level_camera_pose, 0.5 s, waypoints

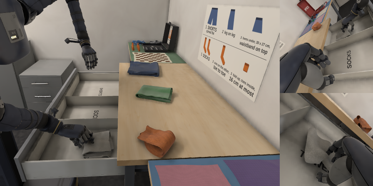R -225 593 654, 37 93 3, 93 -37 9, 29, tips 15 16 124, 15 78 125, 6 44 74, -10 41 66, -22 39 60. L -305 379 1097, 12 97 -23, -45 26 85, 25, tips 15 -26 125, 21 -67 126, 4 -67 126, -13 -67 122, -27 -70 109. Base. Camera 624, 2 45 89, 100 -4 0
R444648414537593503593463509029t500500500i500500500m500500500r500500500l500500500 L424595524512597477455526585025t500500500i500500500m500500500r500500500l500500500 B500500500

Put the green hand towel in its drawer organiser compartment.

R443632414534594503594466508029t499499500i500501500m501500499 L424595524512597477455526585026t500501500
